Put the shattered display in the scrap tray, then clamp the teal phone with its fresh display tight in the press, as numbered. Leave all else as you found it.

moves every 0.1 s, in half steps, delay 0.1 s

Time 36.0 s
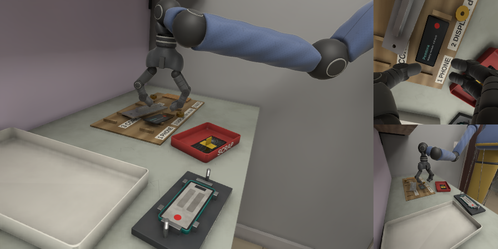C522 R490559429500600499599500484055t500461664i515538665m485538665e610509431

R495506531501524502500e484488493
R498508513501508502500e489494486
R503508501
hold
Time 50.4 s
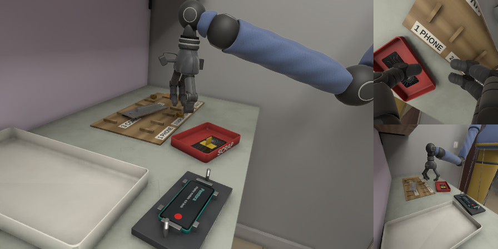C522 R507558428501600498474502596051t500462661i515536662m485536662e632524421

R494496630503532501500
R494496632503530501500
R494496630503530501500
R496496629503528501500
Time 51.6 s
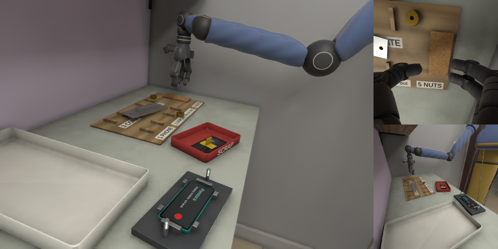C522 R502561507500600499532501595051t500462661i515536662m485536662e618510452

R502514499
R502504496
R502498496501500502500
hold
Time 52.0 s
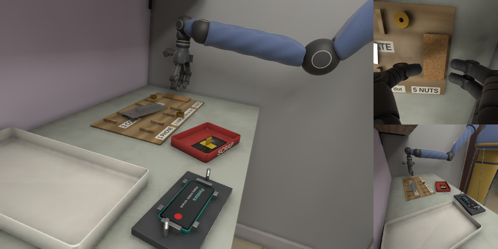C522 R502565509500600500533500594051t500462661i515536662m485536662e618509452

hold
R502496499
R502498499
R499508498
R499522498
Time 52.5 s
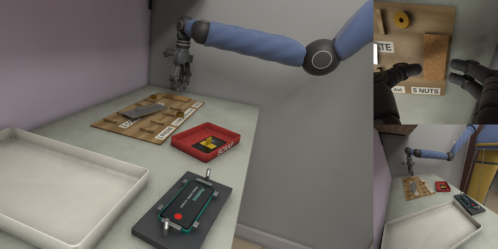C522 R501565509500600500533500594051t500462661i515536662m485536662e618510452

R499530498
R499532498
R499524498
R501516497
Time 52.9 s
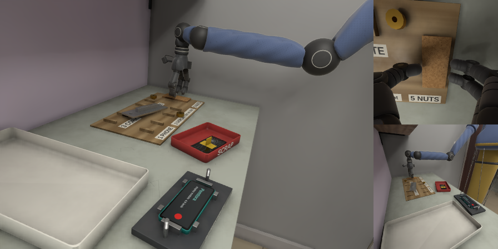C522 R501573509500600500533500594051t500462661i515536662m485536662e617509450

hold
R503500498
hold
hold
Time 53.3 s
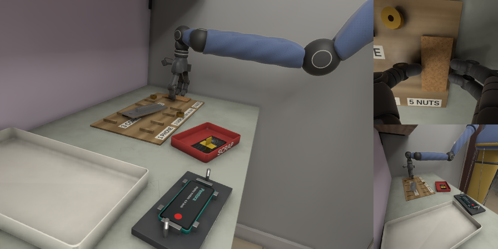C522 R501575509500600500533500594051t500462661i515536662m485536662e617509450

hold
hold
hold
R503494498
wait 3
Rt500506498i500495498m500495498
hold
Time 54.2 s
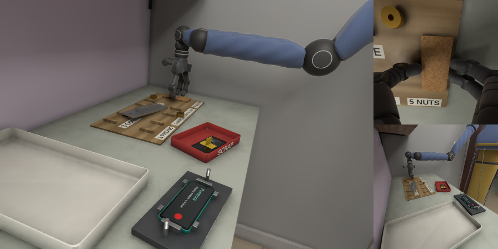C522 R501574509500600500533500594051t500462661i515536662m485536662e617510450

Rt500505498m500495498
Rt500500499i500501500m500501500
Rt500502499i500498500m500499500
Rt500503499i500498499m500498500
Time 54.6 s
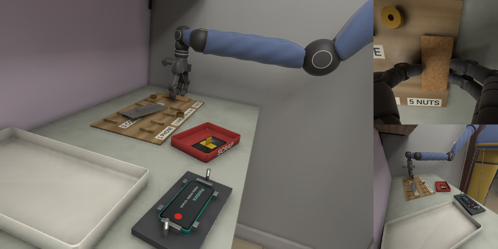C522 R501574509500600500533500594047t500464660i515534661m485534661e617510450

Rt500504499i500497499m500497499
Rt500505498i500496498
R502498499m500496498
Rt500506498i500495498
hold
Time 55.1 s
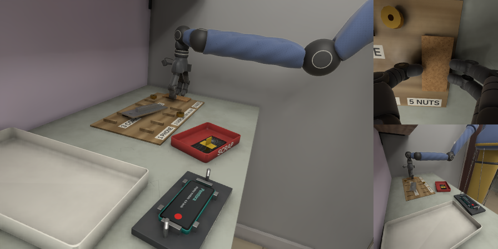C522 R501575509500600500533500594047t500464660i515534661m485534661e617509450

hold
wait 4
R501494497
R501492497
R502488499
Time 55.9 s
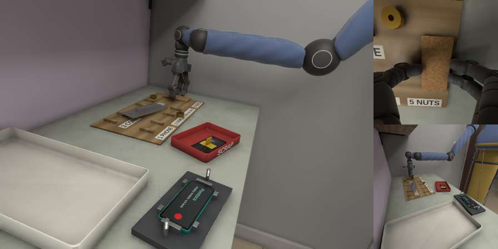C522 R501574509500600500533500594047t500464660i515534661m485534661e617509450

R504484500
R503476498500496500500
R501466495502488499500
R504450479502484499500
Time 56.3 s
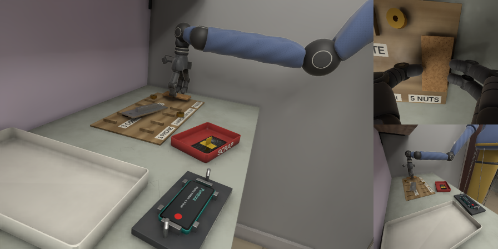C522 R501571508500600500531500595047t500464660i515534661m485534661e617510450

R506444459500482500500
R508454428499480498500
R508470397499478498500
R508486378500476500500
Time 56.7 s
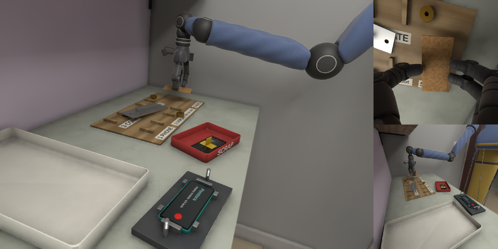C522 R501561497500600501517499599047t500464660i515534661m485534661e620512449

R509494373500474500500
R510496370499472498500
R509494373499472498500
R508496371497470499500
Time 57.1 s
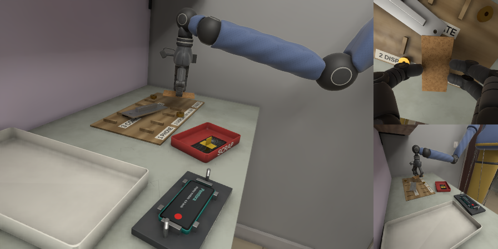C522 R503560469500600501497499600047t500464660i515534661m485534661e626519439

R509496373497470499500
R511496372499470498500
R510496370499468498500
R508494371497468499500
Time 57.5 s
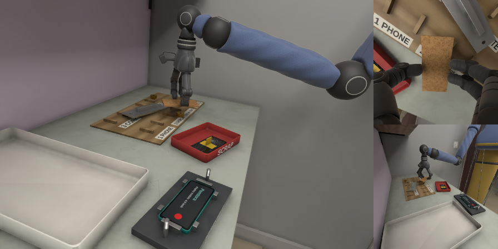C522 R505560442500600501474499597047t500464660i515534661m485534661e631523429

R508494371497468499500
R509494373500468500500
R509496373500468500500e501502441
R509496373497470499500e499500437
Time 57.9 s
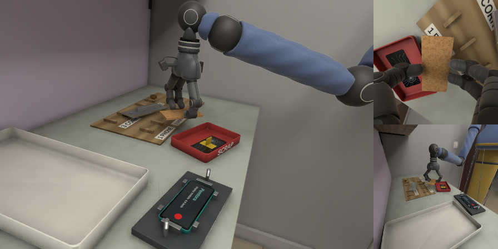C522 R507560414500600502452499588047t500464660i515534661m485534661e633525419

R510494370497470499500e497498441
R509494373499470498500
R509494373498472501500
R509496373498474501500
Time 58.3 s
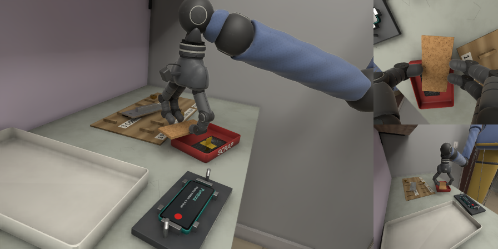C522 R509559386501600501433500574047t500464660i515534661m485534661e633525407

R509496373499474498500
R509494373499476498500
R510496374498478501500
R511498376498478501500
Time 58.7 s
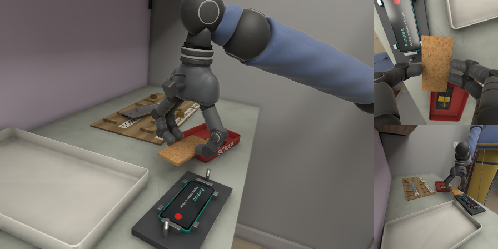C522 R511559359501600502420500560047t500464660i515534661m485534661e631523397

R508502390497480499500
R505516413497484499500
R505530443498486501500
R504530472
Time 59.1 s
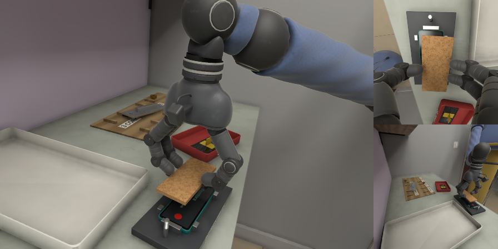C522 R512562337501600501412501548047t500464660i515534661m485534661e629520386

R505524492
R503514501
R503506501
hold
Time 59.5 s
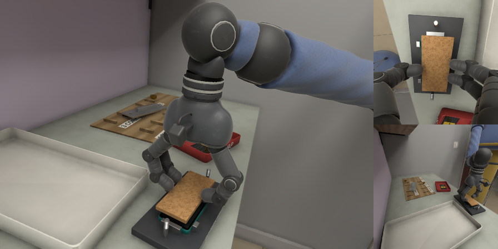C522 R512567335501600501411501546047t500464660i515534661m485534661e630520385

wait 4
R502498499
hold
R502498499
hold
hold
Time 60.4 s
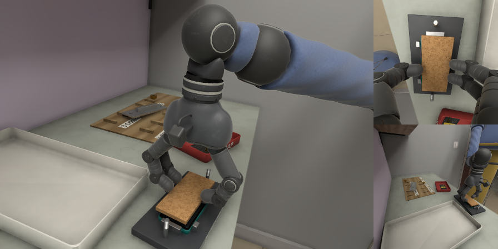C522 R512567335501600500412501547047t500464660i515534661m485534661e630520385

R507504500498498501500
R513510502498498504500
R512510500
R503508498
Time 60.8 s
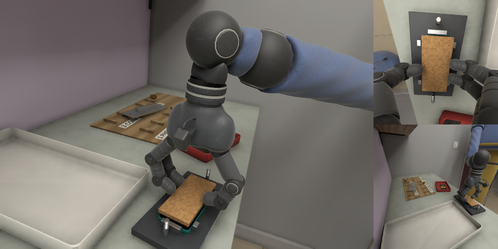C522 R514569336499600499411500546047t500464660i515534661m485534661e633522386

R501504497
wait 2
Rt500505498i500496499m500497500
Rt500502499i500499500m500499500
Rt500499501i500501501m500501501
R502496499t500498503i500502503m500502503
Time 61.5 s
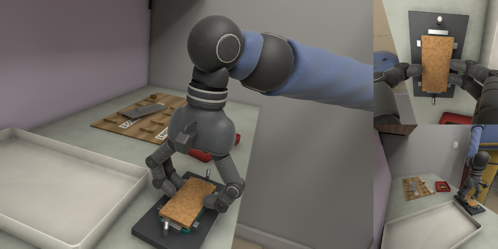C522 R514570335499600499411500546047t500464660i515534661m485534661e633522386

R502492499
R502484499
R502476499
R503464498t500500499
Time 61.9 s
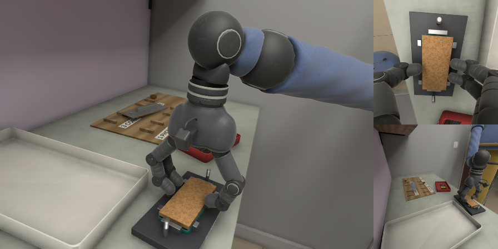C522 R514568335499600499411500546051t500462663i515536664m485536664e633522386

R503458498
R502460499t500499499
R502468499
R502480499
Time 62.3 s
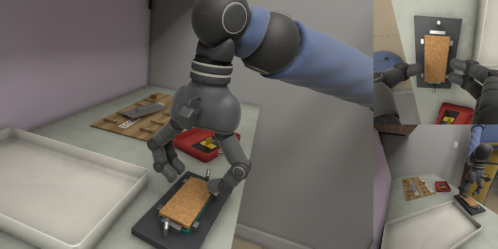C522 R514560335499600499411499546051t500462662i515536664m485536664e632521385

R502488499
hold
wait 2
Rt500498503i500503502m500503502
Rt500486511i500514510m500514510
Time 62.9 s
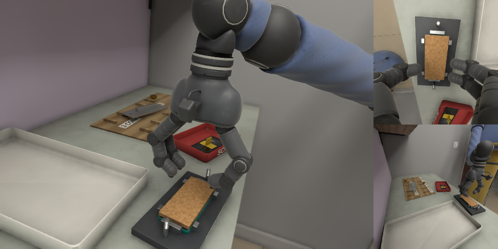C522 R514559336499600499411500546052t500462662i515536664m485537664e631521385

Rt500469515i500534515m500534515
Rt500457512i500546512m500545512
Rt500464505i500539504m500539504
Rt500477500
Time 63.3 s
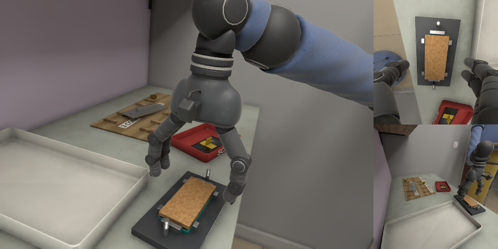C522 R514559335499600499411500546130t500425678i515577680m485577679e631521385

Rt500490499
Rt500495499
hold
R500498504t500508499i500491500m500491500
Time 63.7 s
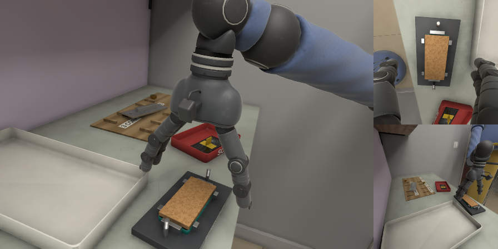C522 R514559335499600499411500546152t500408677i515591678m485591678e631521385

R496496516t500512499i500488500m500487500
R491496536i500489500m500488500
R485496556498502501500t500509500i500489500m500489500
R480498575t500508500i500489500m500488500
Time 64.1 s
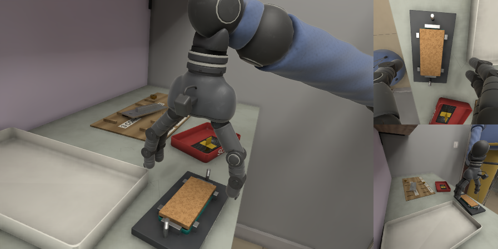C522 R512558341499600499411500546135t500420676i515578678m485577678e631521387

R474498593500502500500t500507500i500489500m500488500
R470496605500502500500t500506500i500489500m500488500
R466496614t500506500i500489500m500488500
R467498616500502500500t500507500i500489500m500488500
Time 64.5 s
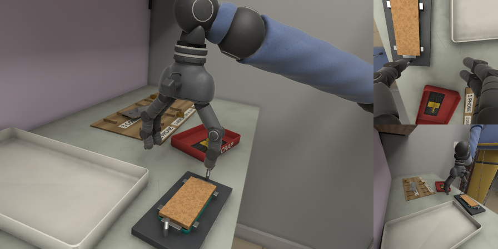C522 R505558362499600498412500547113t500428677i515565678m485563678e630521392

R467498616498504501500t500508500i500489500m500488500
R467496618t500509500i500489500m500488500
R467494618501502502500t500510500i500488500m500488500
R466494617501502502500t500510500i500488500m500488500
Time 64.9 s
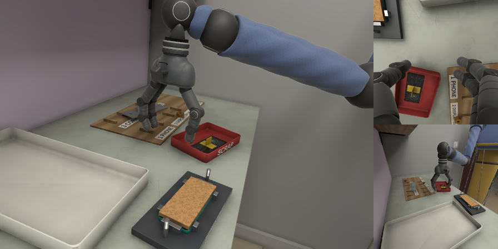C522 R498559388499600496413501549089t500438677i515551678m485549678e626520400

R467498618501502502500t500510500i500488500m500488500
R467496618501502502500t500509500i500488500m500488500
R466494617501502502500t500511500i500488500m500488500
R467494616499502503500t500512500i500487500m500488500
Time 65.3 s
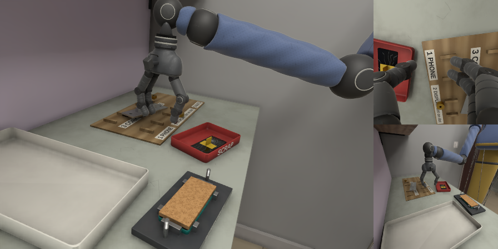C522 R489559414499600496413501550063t500450677i515537678m485535678e619517409

R468496617499504503500t500512500i500488500m500495500
R468496613t500512500i500494500m500495500
R469496607t500512500i500496500m500497500
R473494594t500512500
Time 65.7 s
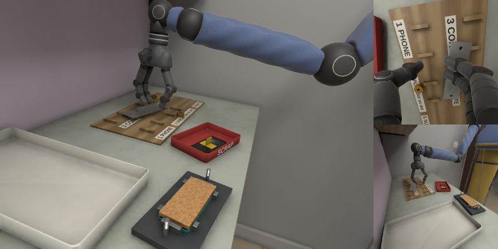C522 R481559440498600494414501552039t500464677i515526678m485526678e611511419

R478494579501502502500t500502499i500496499m500496499
R487498555t500503500i500499500m500499500
R494504529t500502499i500498499m500498499
R501506509t500507499i500496499m500497499
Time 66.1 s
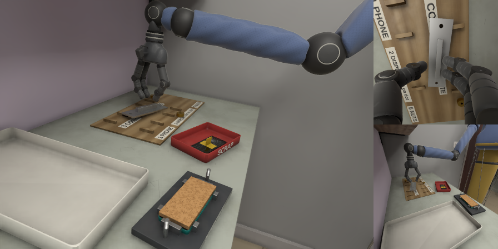C522 R477559455498600494415501552029t500471676i515523678m485523678e605505427

R503502501t500501500i500500499m500500501
R502500499t500502500i500498500m500498500
R502498499t500499501i500503501m500502501
hold
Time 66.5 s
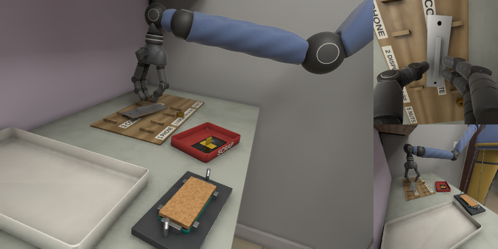C522 R477561456498600495415501552024t500475676i515521677m485522678e605505428

Rm500502500
Ri500501500
hold
hold
R502494496
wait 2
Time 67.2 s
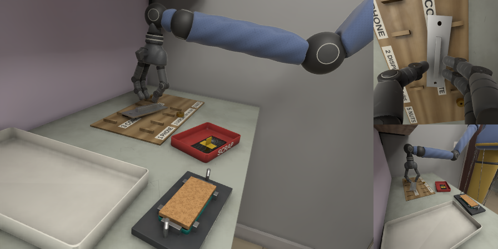C522 R477560456497600495415501552027t500474677i515524678m485524678e605505428

hold
R501506497t500502500i500499500m500499500
R497518495501502502500t500505498i500496499m500496499
R494526494t500502500i500499500m500499500
R497528495t500505499i500496499m500496499
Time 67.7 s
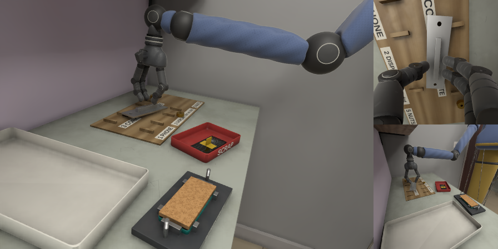C522 R476563455497600495415500553024t500476676i515523678m485523678e605505428

R500520496t500500501i500499500m500499500
R502514496t500504499i500496499m500497499
R502504499t500498501i500501501m500501501
hold
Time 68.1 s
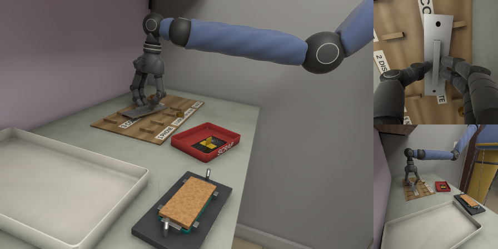C522 R475568455497600495415500553018t500479676i515520677m485520677e605505428

hold
Rt500498500i500501500
Rt500504500i500496500m500496500
Rt500505500i500495500m500495500
Ri500495500m500494500
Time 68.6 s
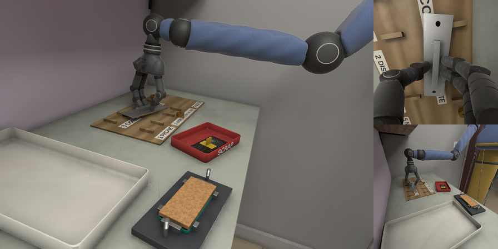C522 R475568455497600495415500553020t500478677i515521678m485521678e605505428

Rt500505500i500495500m500494500
Rt500505500i500494500m500498500
Rt500504498i500497498m500496498
Rt500512494i500490495m500490495
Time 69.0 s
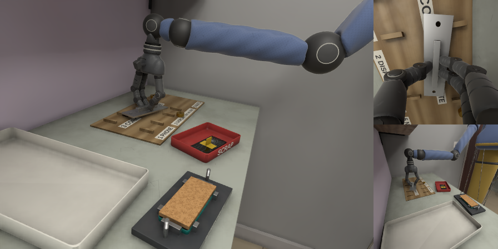C522 R475568455497600495415500553010t500483677i515516679m485516679e605505428

Rt500520489i500484492m500483492
Rt500523488i500482492m500482492
hold
Rt500521490
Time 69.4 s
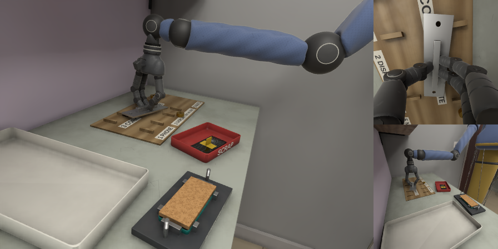C522 R475569455497600495415500553007t500485676i515515677m485515677e605505428

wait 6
R502478499
R502462496
R507446481
R516442460502498499500
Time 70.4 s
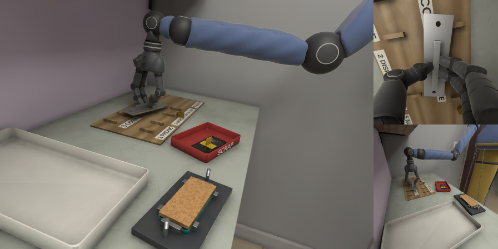C522 R475565455497600495415500553008t500485676i515515677m485515678e605505428

R525452426
R533472396
R540488377501498497500
R539492376
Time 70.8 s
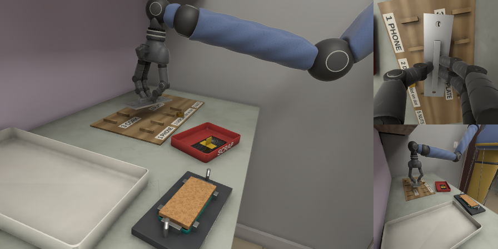C522 R480556440497600496415499552008t500485676i515515677m485515678e610510421

R540494373501498497500e526520447
R540494373501496497500e526518447
R543496374e525516452
R540494373502498499500e523514453
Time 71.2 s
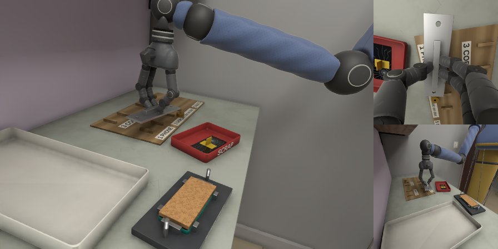C522 R488556413498600497414500551007t500485676i515515677m485515678e617516410

R541494375503498498500
R540494373
R540492373501498497500
R542494372
